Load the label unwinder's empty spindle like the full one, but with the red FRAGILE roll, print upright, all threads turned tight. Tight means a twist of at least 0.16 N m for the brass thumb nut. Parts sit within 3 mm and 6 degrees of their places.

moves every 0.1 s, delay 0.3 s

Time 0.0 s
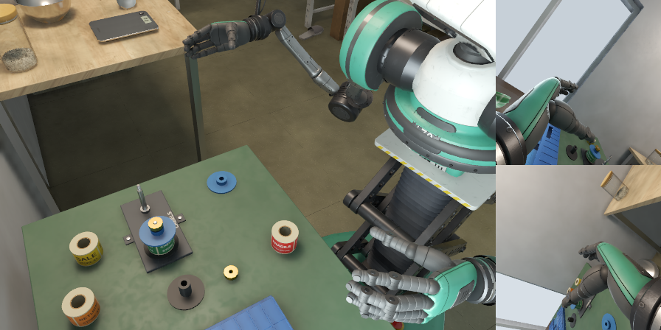C545 R472619468470495405405510530096t515488623i521606624m504606625r487607622l472604602e572678491 L536615320412502547545534582096t515512623i521394624m504394625r487393622l472396602e642683349

hold
R501497500 L501496501e502496498
R501489501e500491500 L501488501e505488496
R501480501500500501500e500483500 L501480501499500501500e508478495
R501475501e500478502 L501475501e507473495
R501473501500500500500e498477504 L501473500e505472494
R500476500e499478503 L500476500e504474495
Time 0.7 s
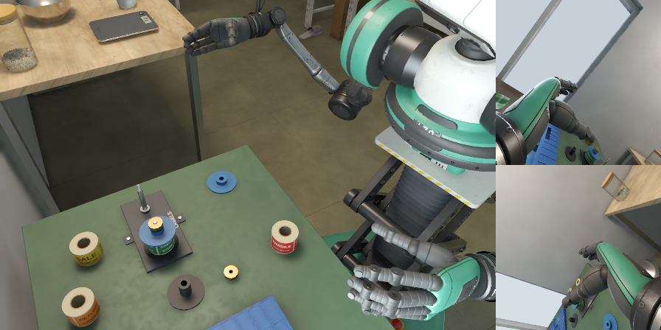C545 R472615468470495405405510530096t515488623i521606624m504606625r487607622l472604602e572677491 L536612320412502547545535582096t515512623i521394624m504394625r487393622l472396602e643680348

R499481499e501479501 L499481499e506475498
R499481499e501479500 L499482499e506476499
R500483499e502480499 L500484499501500499500e507475499
R499489500e504483497 L500490499e510478500
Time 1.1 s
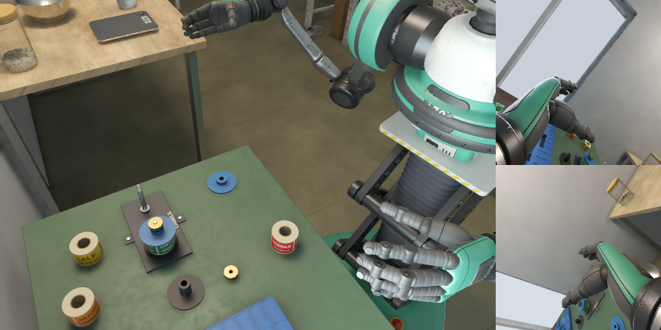C545 R473604468470494405405509530096t515488623i521606624m504606625r487607622l472604602e571667492 L536601321412501548545535582096t515512623i521394624m504394625r487393622l472396602e645669346

R499497500500500499500 L499498499e508488500
Le503497500
hold
hold
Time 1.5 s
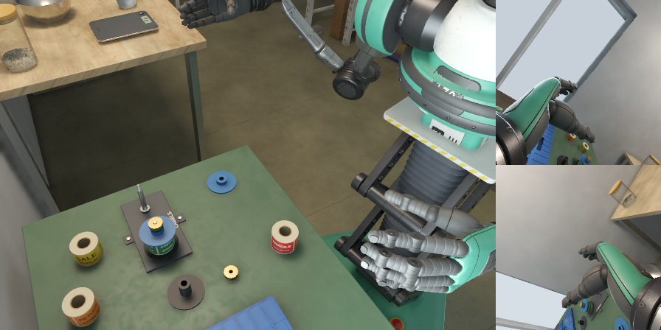C545 R472598468470494405405510530096t515488623i521606624m504606625r487607622l472604602e572658492 L536595320412502548545534582096t515512623i521394624m504394625r487393622l472396602e648658345

hold
R501499500
Ri498500500m500487500r500495501
Ri496500500m500461491r500472499l501485506
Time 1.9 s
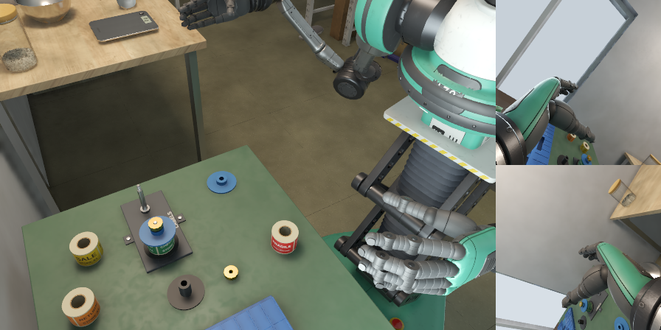C545 R472599468470495405405510530096t515488623i521606624m504606625r487607622l472604602e572658491 L536596320412502548545534582096t515512623i521394624m504394625r487393622l472396602e649658345

Ri495500500m501444468r501440477l505454502
Rm502453454r502441452l507437478
Ri498500500m502477460r505466447l506453454
Rm501494479r503492468l504481457
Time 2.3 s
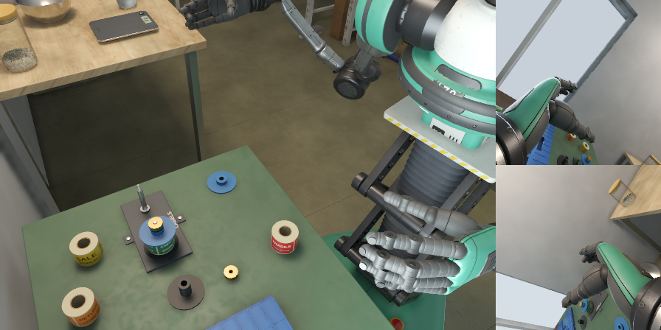C545 R472599468470495405405510530089t515488623i518605624m504579621r487588622l473596606e572658491 L536595320412502548545534582096t515512623i521394624m504394625r487393622l472396602e649658345

Rm501499492r500500492l500500479
Rr500500498l500501493
R500501497501500500500t500504501i500496501m500500499r499500497l501500497
R500505489503500500500t500510501i500490501
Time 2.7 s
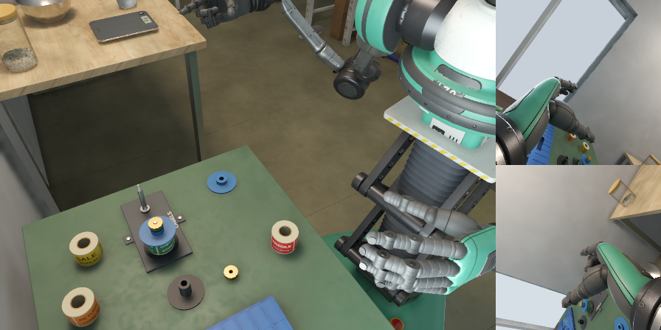C545 R472599468470495405405510530072t515488623i516605624m506544576r491540568l478538564e572658491 L536595320412502548545534582096t515512623i521394624m504394625r487393622l472396602e649658345

R499511479505500499500t500511501i500489501
R499516468508500498500t500513500i500487500
R499521461510501497500t500512500i500487500
R499523457511501497500t500513500i500487500
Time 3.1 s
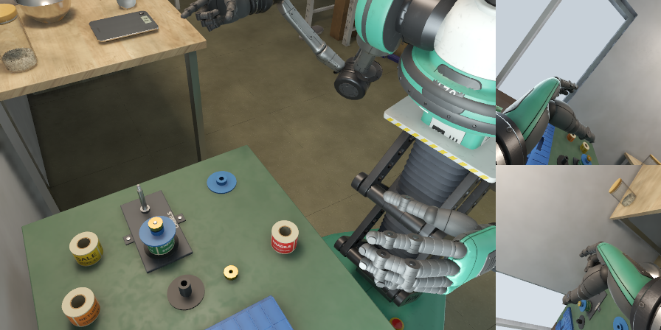C545 R472601465470498405405510530061t515495624i516598625m506544574r490540566l479539559e573658491 L536595320412502548545534582096t515512623i521394624m504394625r487393622l472396602e649658345

R498524455511500497500t500514500i500487500
R498525454511500497500t500508500i500494500
R498525453511501497500t500499500i500499500
R499524453512501497500t500501500i500498500
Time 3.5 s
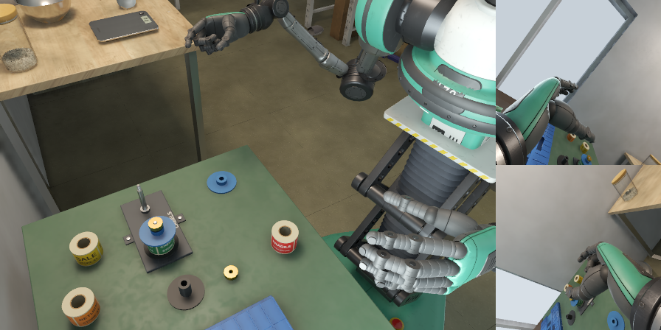C545 R471611447469513406406509532038t515510624i516582625m506544574r490540566l479539559e575659490 L536595320412502548545534582096t515512623i521394624m504394625r487393622l472396602e649658345

R499524453512500497500t500503500
R498525454512500497500
R498525454512501497500t500509499i500492499m500500499
R498525453512501497500t500501500i499500500m500500501e480503482
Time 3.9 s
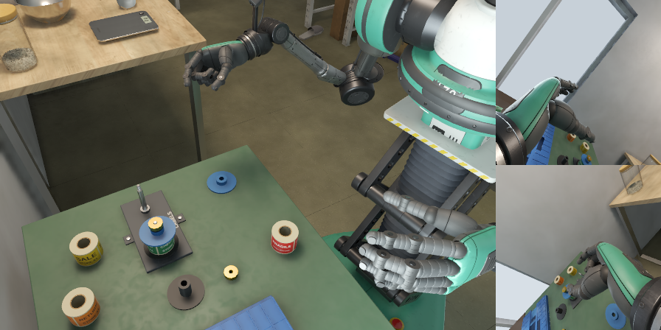C545 R470622427469530410406508534031t515514624i516577625m506544574r490540566l479539559e573660486 L536595320412502548545534582096t515512623i521394624m504394625r487393622l472396602e649658345

R498525452512500497500m500500501e478502482
R498525453511500497500m500500501e476500482
R499525453511500497500t500499500e477500477
R499525453512500497500e479500471
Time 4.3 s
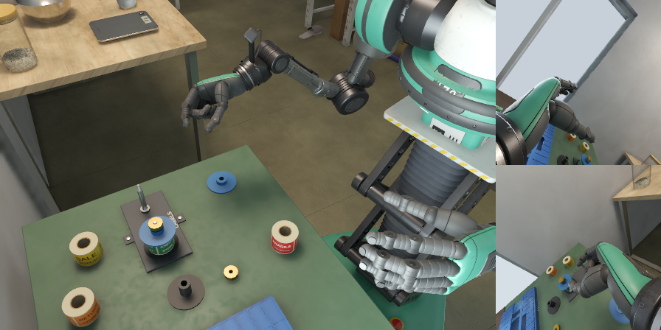C545 R469634407470546416407505536023t515520624i515573625m506544574r490540566l479539559e565662479 L536595320412502548545534582096t515512623i521394624m504394625r487393622l472396602e649658345

R499525452512500497500e474496474
R499525452511500497500e473493474
R499526452511500497500e475491471
R500526452511500497500e474488470
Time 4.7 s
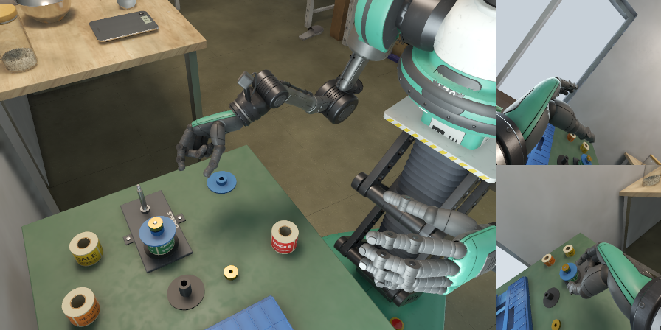C545 R468645390472559425407504537026t515518624i515575625m506544575r490540566l479539559e556662469 L536595320412502548545534582096t515512623i521394624m504394625r487393622l472396602e649658345

R500526454511500497500e471485473
R500526460510500497500e477485474
R499525470507500498500e483487481
R500521484503500499500e489492493
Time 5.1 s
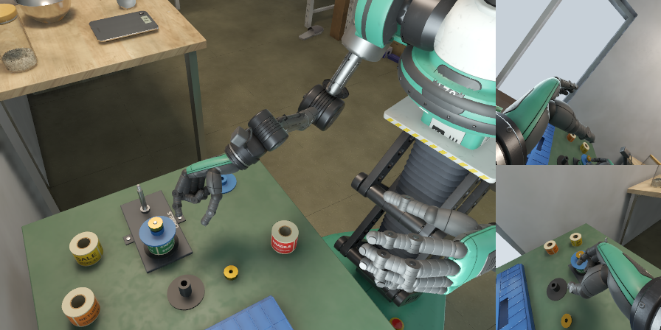C545 R467658367475574437408501538026t515518624i515575625m506544575r490540566l479539559e544658457 L536595320412502547545534582096t515512623i521394624m504394625r487393622l472396602e649658345

R500516496e495498501
R501509500
hold
hold
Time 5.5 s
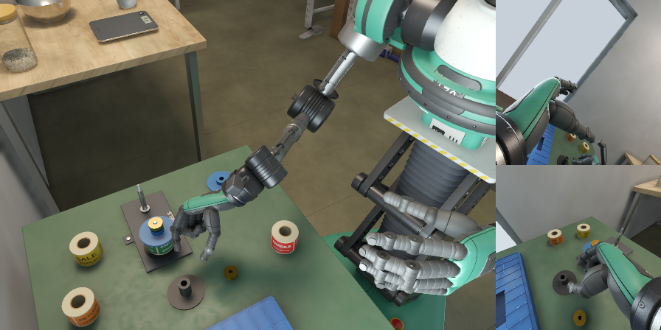C545 R466669357476580445408499539026t515518624i515575625m506544575r490540566l479539559e536653449 L536596320412502548545534582096t515512623i521394624m504394625r487393622l472396602e649658345

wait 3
R500500501501500500500
hold
hold
R498507495t500502500i500499500
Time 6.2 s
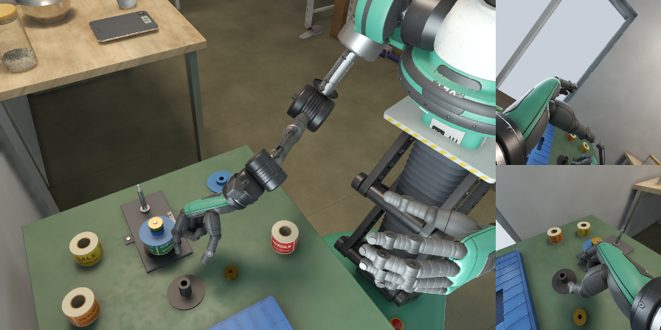C545 R467670357476579444408500539026t515518624i515575625m506544575r490540566l479539559e536653449 L536595320412502548545534582096t515512623i521394624m504394625r487393622l472396602e649658345

R496516489t500504500i500497500m500500499
R495523484t500509499i501491499m500500497r500501498l500500498e493493491
R494526482499500500500t500502500i500498500m500500499r500501500l500500501e486489492
R493522486t500498500i500501500m500500501r500500501l500500501e486489493
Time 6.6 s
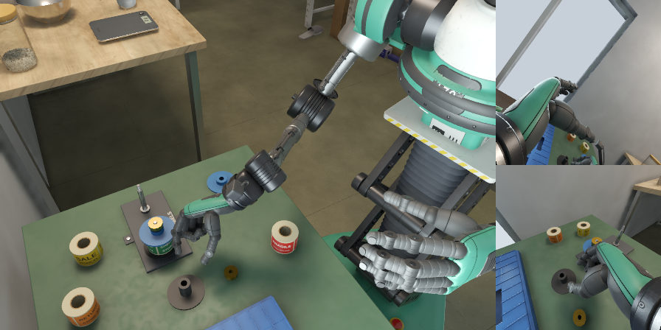C545 R466671356476580445408499539026t515519624i515575625m506544575r490540566l479539559e536653449 L536595320412502548545534582096t515512623i521394624m504394625r487393622l472396602e649658345

R495515490r500500501e493493493
R498508495
R500503498
hold
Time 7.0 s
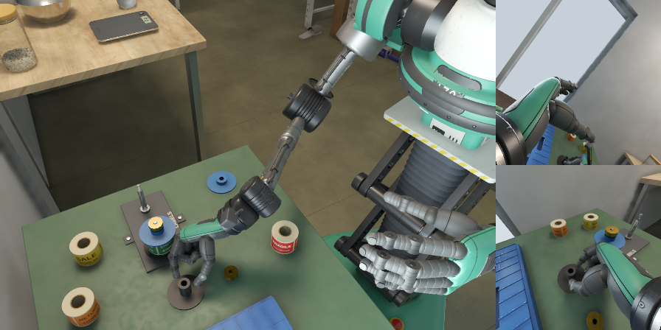C545 R463682349476580444408500539019t515523624i515571625m506544573r490540566l479539560e532649445 L536596320412502548545534582096t515512623i521394624m504394625r487393622l472396602e649658345

hold
R500500500
hold
hold
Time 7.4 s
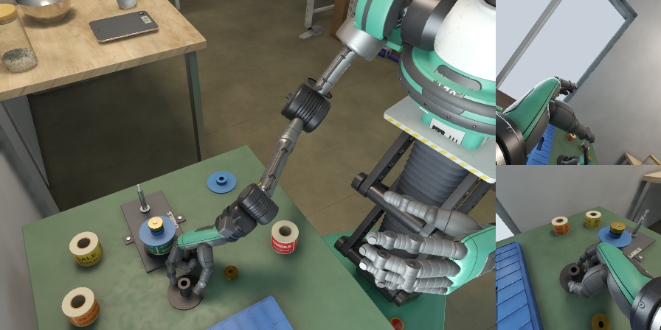C545 R463684348476580444408500539023t515520624i515573625m506544574r490540566l479539560e531648443 L536595320412502548545534582096t515512623i521394624m504394625r487393622l472396602e649658345

hold
R500500499t500505500i500496500
R501500498
Rt500505500i500496500
Rt500504500i500496500
R500499500t500503500i500496500
Rt500503500i500496500
Rt500503500i500496500
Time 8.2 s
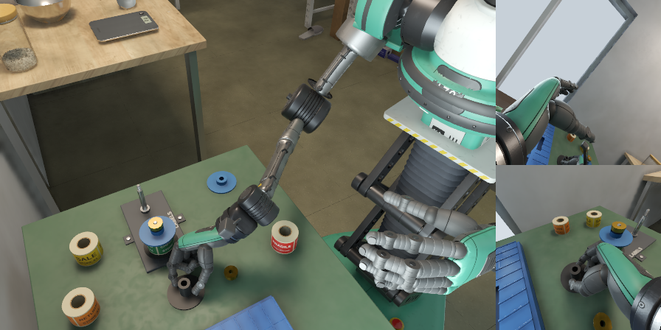C545 R463684347476580444408500539016t515525624i515570625m506544574r490540566l479539560e531648443 L536595320412502548545534582096t515512623i521394624m504394625r487393622l472396602e649658345

Rt500504500i500496500
Rt500501500i499500500
R500498500t500507498i501492498m500500499r500500499l500500499
R500491500t501516495i502483494m500500497r500500497l501500497
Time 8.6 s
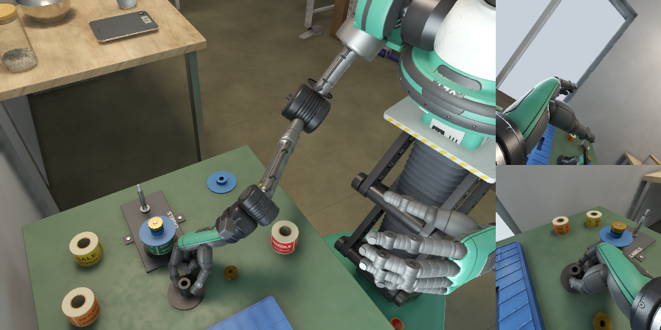C545 R463684347476580444408500539010t515529624i515565626m506544574r490540566l479539560e531648443 L536595320412502548545534582096t515512623i521394624m504394625r487393622l472396602e649658345

R500481501t502523492i504476491
R499470502i504478491m500500497r500500497l501501497
R499462505t502523492i504478492m500500497r500500497l501501497
R497457513500502500500m500500497e490494507
R494458522500504500500m500500497r500500497l500500498e489494512
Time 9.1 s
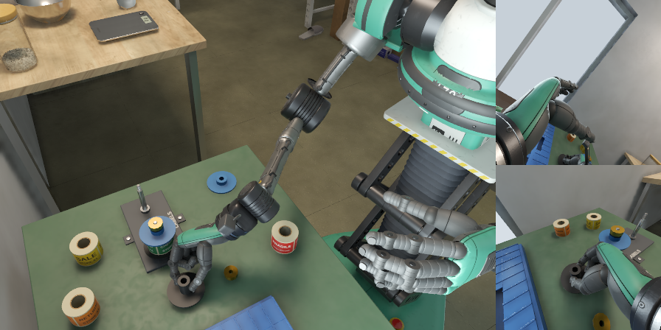C545 R463680347476580444408500539008t515530624i515563625m506544572r490540564l479539557e531648443 L536595320412502548545534582096t515512623i521394624m504394625r487393622l472396602e649658345

R491466532501505500500e490497518
R490475540501506500500t503523492m500500497r500501497l500500498
R489484545500506500500
R487489547500507500500m500500497r500501498l500501498
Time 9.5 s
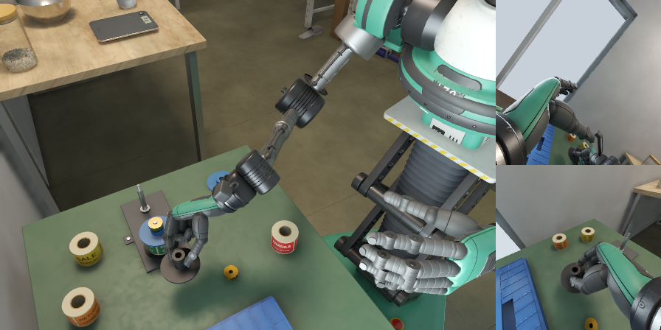C545 R461662353474579445409500542008t515531624i516563625m507544569r490540561l479540554e527646446 L536595320412502548545534582096t515512623i521394624m504394625r487393622l472396602e649658345

R487492548500508500500
R487493548500508500500t504522492m500501498r500501498e498499531
R488493548500507500500e498497532
R487492548501507500500m500501498l500501499e500497530
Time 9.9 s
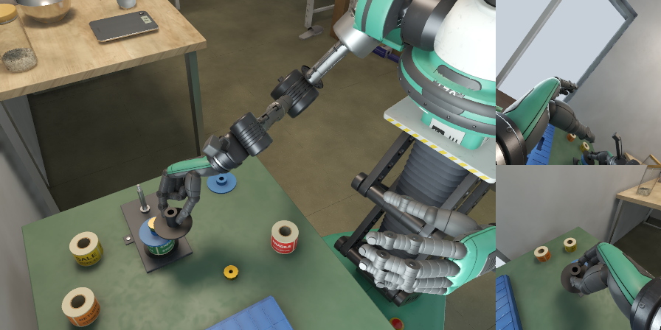C545 R457654371469579448413500550008t515531624i516563625m507544566r490541558l479540552e526647457 L536595320412502548545534582096t515512623i521394624m504394625r487393622l472396602e649658345

R487493547501508499500r499502499e502496529
R488495546500508499500e503496528
R489498543500507500500e505497527
R491503536501506500500e505498523
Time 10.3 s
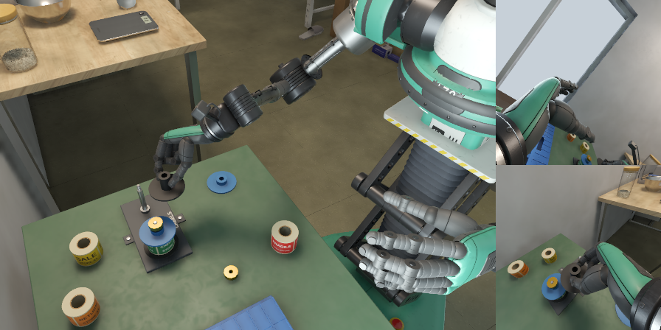C545 R452651392464579451419500559008t516531624i516563625m507545563r490542556l478541551e526646471 L536595320412502548545534582096t515512623i521394624m504394625r487393622l472396602e649658345

R494508521
R498512508500501500500
R500509501
R500504500
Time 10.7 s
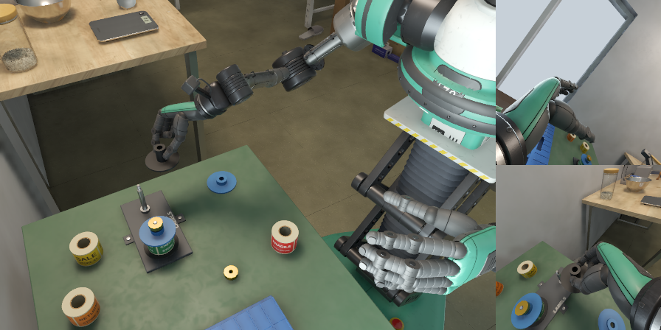C545 R447650411459580455426500567008t516531624i516563625m507545562r490543556l478542551e528645483 L536595320412502548545534582096t515512623i521394624m504394625r487393622l472396602e649658345

R500501500
hold
hold
hold
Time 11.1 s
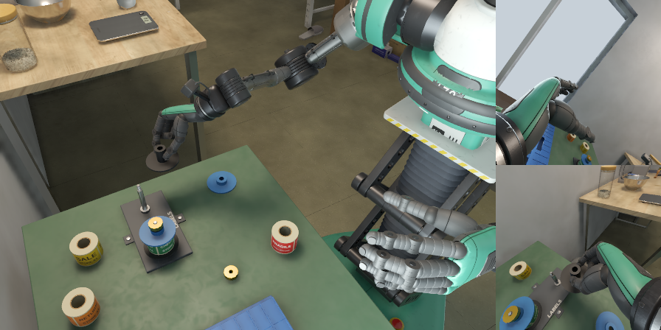C545 R447654413459580456426500568008t516531624i516563625m507545562r490543556l478542551e529645484 L536595320412502548545534582096t515512623i521394624m504394625r487393622l472396602e649658345

hold
R495499493
R489500486
R483500479
R480500475
R480500474
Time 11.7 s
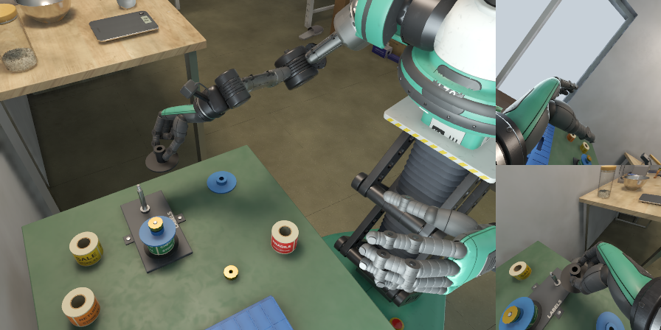C545 R446654412459580456427500568008t516531624i516563625m507545562r490543556l478542551e529645483 L536595320412502548545534582096t515512623i521394624m504394625r487393622l472396602e649658345

R483502478
R489506486
R495508495
R499506499
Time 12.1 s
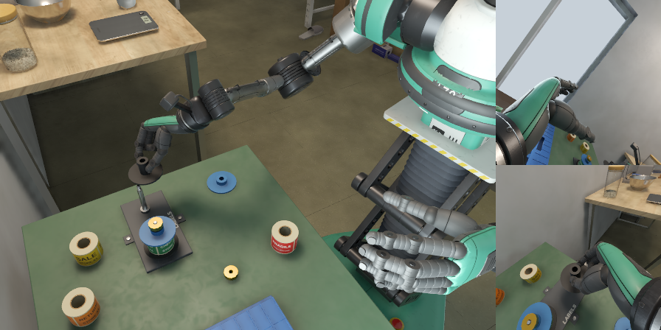C545 R439654404459580456427500568008t516531624i516563625m507545562r490543556l478542551e524644472 L536595320412502548545534582096t515512623i521394624m504394625r487393622l472396602e649658345

R501503500
hold
hold
hold
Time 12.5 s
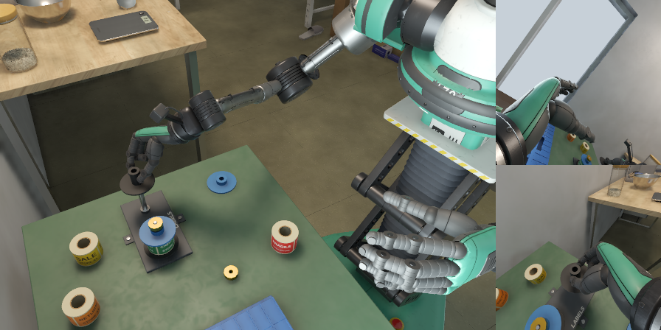C545 R434657399459580456427500568008t516531624i516563625m507545562r490543556l478542551e523644467 L536595320412502548545534582096t515512623i521394624m504394625r487393622l472396602e649658345

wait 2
R500500500
R499501500
R500503500e499498502
R500504501
R500504501
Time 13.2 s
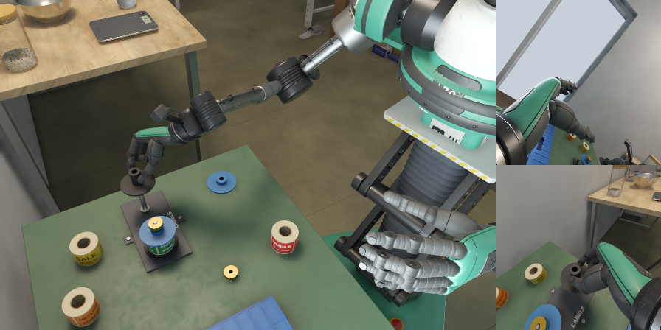C545 R434657399459580456427500568008t516531624i516563625m507545562r490543556l478542551e523644468 L536595320412502548545534582096t515512623i521394624m504394625r487393622l472396602e649658345

R500505500
R500505500
R501505500
R501505500
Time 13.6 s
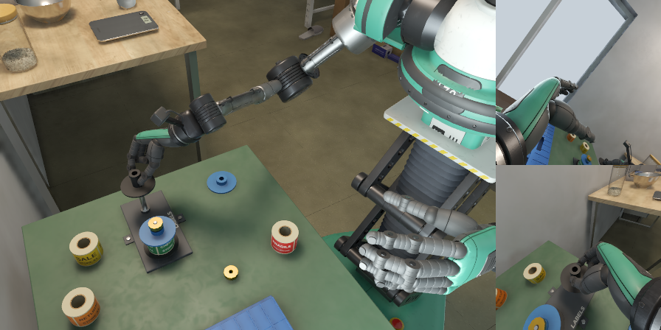C545 R434659399459580456427500568008t516531624i516563625m507545562r490543556l478542551e523644468 L536595320412502548545534582096t515512623i521394624m504394625r487393622l472396602e649658345

R500505500
R500504500
R500504500
R500504500
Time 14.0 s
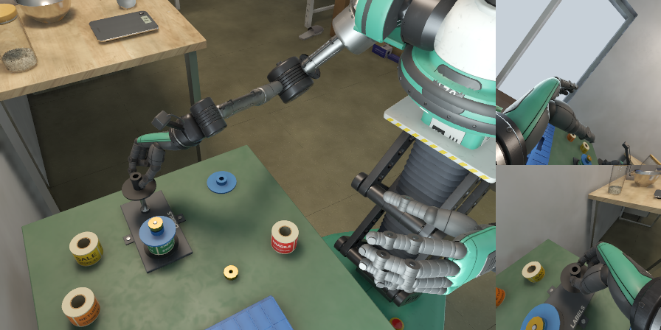C545 R434661399459580456427500568008t516531624i516563625m507545562r490543556l478542551e524645468 L536595320412502548545534582096t515512623i521394624m504394625r487393622l472396602e649658345

R500504500
R501503500
hold
R500500500
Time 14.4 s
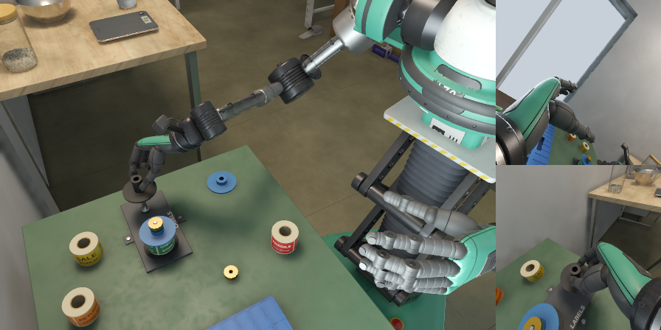C545 R434663399459580456427500568008t516531624i516563625m507545562r490543556l478542551e524645468 L536595320412502548545534582096t515512623i521394624m504394625r487393622l472396602e649658345

hold
hold
R500509500
R500519500
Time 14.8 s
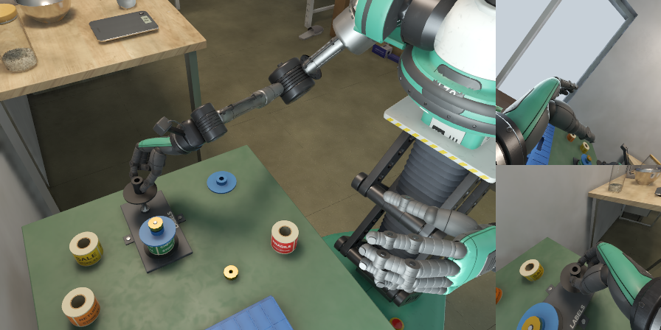C545 R434664399459580456427500568008t516531624i516563625m507545562r490543556l478542551e525645468 L536595320412502548545534582096t515512623i521394624m504394625r487393622l472396602e649658345

R501525501
R501526501
R500523500e503503501
R500517500
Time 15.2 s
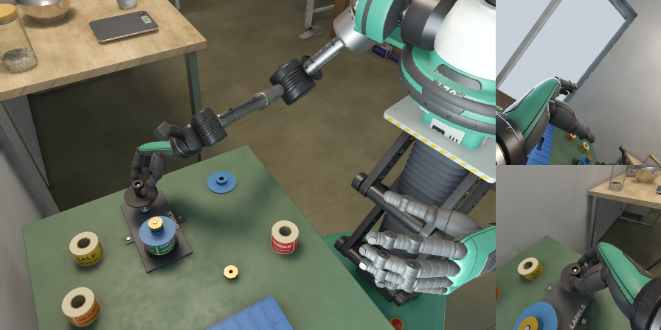C545 R434668399459580456426500568008t516531624i516563625m507545562r490543556l478542551e526646468 L536595320412502548545534582096t515512623i521394624m504394625r487393622l472396602e649658345

R500509500500501500500
hold
hold
hold
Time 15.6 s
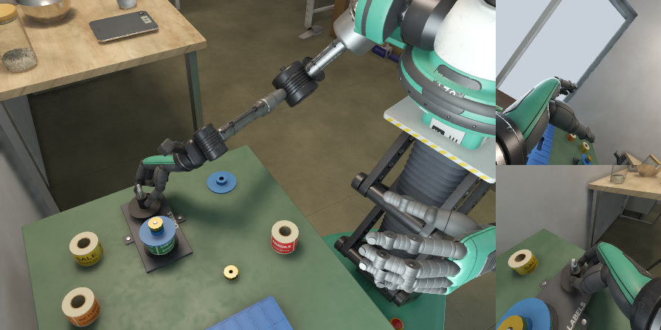C545 R434678399459580456426500568008t516531624i516563625m507545562r490543556l478542551e527648468 L536595320412502548545534582096t515512623i521394624m504394625r487393622l472396602e649658345

hold
Rt502517495i502483494
Rt501506499i501494499
Rt500499500i500501500
Rt500499500i500501500
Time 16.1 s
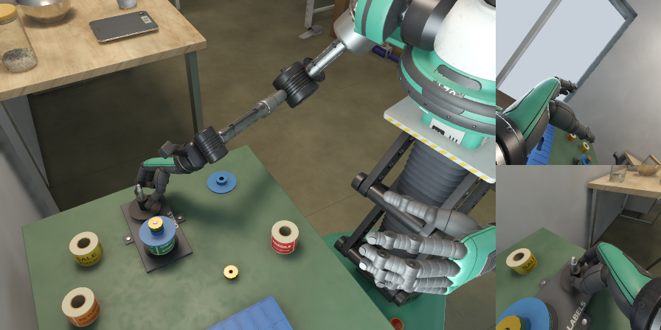C545 R434679399459580456427500568008t516531624i516563625m507545562r490543556l478542551e527648468 L536595320412502548545534582096t515512623i521394624m504394625r487393622l472396602e649658345

Rt500498500i500502500
Rt500498500i500502500
Rt500494500i500505500m500499502r500499501l500499501
Rt500489500i500511500m500499506r500499502
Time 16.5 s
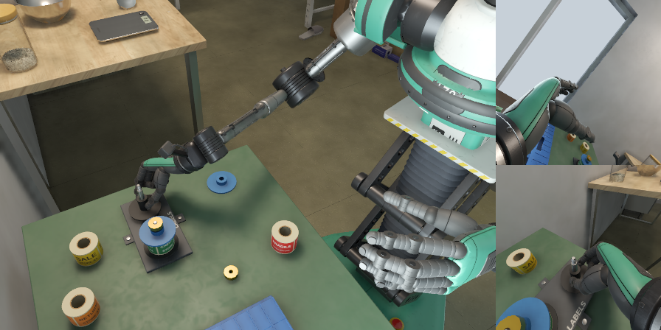C545 R434679399459580456427500568011t516529624i516566626m507545562r490543556l478542551e527648468 L536595320412502548545534582096t515512623i521394624m504394625r487393622l472396602e649658345

Rt500485500i500515500m500500507r500498506l501498505
Rt499482500i499517500m500500506r500499504l501499504
Rt499483500i499516500m500500506r500498507l501499506
hold
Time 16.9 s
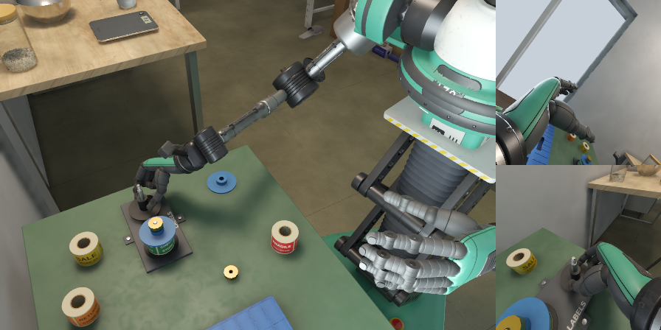C545 R434679399459580456427500568023t516521624i516574626m507544566r490542557l478541552e527648468 L536595320412502548545534582096t515512623i521394624m504394625r487393622l472396602e649658345

Rt500494500r500499504l501499504
Rm500500502r500500502l500500502
hold
hold
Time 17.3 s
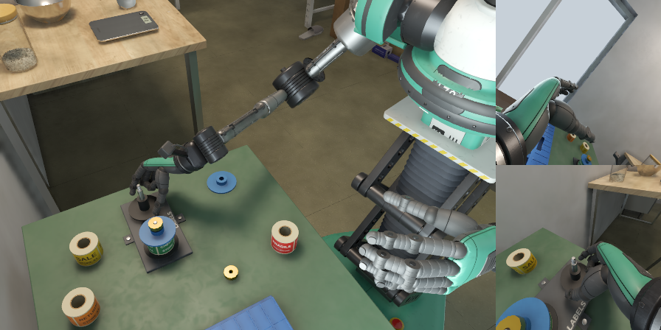C545 R434679399459580456427500568050t515503625i515592626m507544573r490540565l479539558e527648468 L536595320412502548545534582096t515512623i521394624m504394625r487393622l472396602e649658345

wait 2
R501498501
R502491502
R505483503500499500500
R514475504500498500500
R523471503500497500500
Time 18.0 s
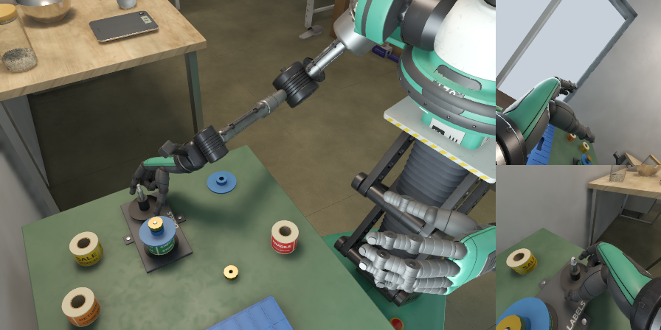C545 R435678399459580456427500568052t515501625i515592626m507544575r490540566l478539560e527648468 L536595320412502548545534582096t515512623i521394624m504394625r487393622l472396602e649658345

R534475500500494500500e505500519
R542483497500492500500e508501521
R547491494501491499500e511504519
R549497492501491499500e513505516
